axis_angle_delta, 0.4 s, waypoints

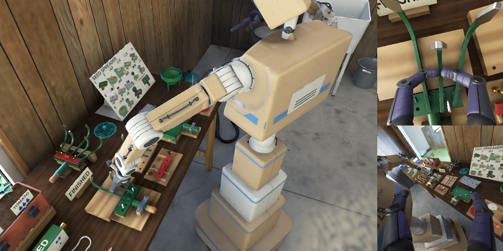R 339 -123 1351, 7 91 -40, 86 -26 -44, 126, tips 0 -74 146, 0 74 147. L 265 639 873, 38 13 -92, 34 -94 1, 2, tips 0 10 131, 0 -9 131. Base. Camera -494 821 1955, 56 -43 -71, -61 -79 -1

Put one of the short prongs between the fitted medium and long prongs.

right position: 0.0 0.0 0.0; rotation: 0.59 -0.81 0.07 0.1
left position: 0.1 0.0 -0.5; gripper: 0.0; thumb: 0.0 -1.8 -1.5; index: 0.0 2.6 -2.0
base: 0.0 0.0 0.0
